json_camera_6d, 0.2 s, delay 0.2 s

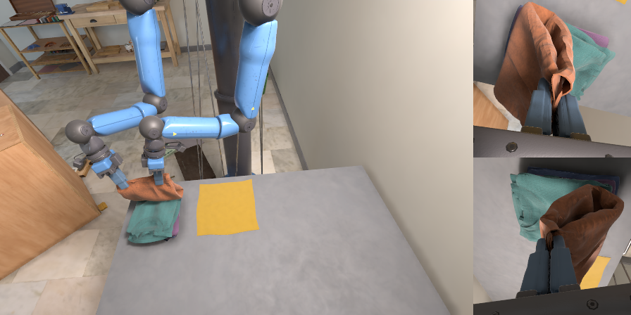R -405 96 793, 34 78 52, -20 -48 85, 6. L -286 83 812, -12 78 61, 26 62 -74, 10. Base. Camera 1643, -6 -68 -73
{"right": {"position": [-0.405, 0.096, 0.793], "rotation": [-0.919, 0.395, 0.004, -0.202, -0.478, 0.855], "gripper": 0.006}, "left": {"position": [-0.286, 0.083, 0.812], "rotation": [0.958, -0.073, 0.278, 0.261, 0.621, -0.739], "gripper": 0.010}, "base": [0.000, 0.000, 0.000]}

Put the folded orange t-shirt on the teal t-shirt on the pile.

{"right": {"position": [-0.405, 0.108, 0.791], "rotation": [-0.925, 0.379, 0.034, -0.183, -0.521, 0.834], "gripper": 0.007}, "left": {"position": [-0.285, 0.097, 0.808], "rotation": [0.964, -0.057, 0.260, 0.233, 0.656, -0.718], "gripper": 0.006}, "base": [0.000, 0.000, 0.000]}
